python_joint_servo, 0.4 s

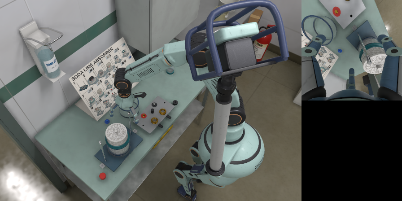R joints -34 17 102 -6 53 -74, 386 263 186, 0 1 -100, -35 94 0, 136, tips 0 -76 147, 66 38 147, -66 38 147. Torso joints 247. Base. Camera -167 767 1283, 37 -47 -80, -78 -62 0
arm.servo_j([-0.592, 0.304, 1.773, -0.108, 0.929, -1.283])
arm.gripper.move(0.136)
arm.move_thumb(0.000, -0.076, 0.147)
arm.move_index(0.066, 0.038, 0.147)
arm.move_middle(-0.066, 0.038, 0.147)
torso.move(0.247)
base.move(0.000, 0.000, 0.000)

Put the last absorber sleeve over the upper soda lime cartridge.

arm.servo_j([-0.396, 0.378, 1.782, -0.081, 0.830, -1.440])
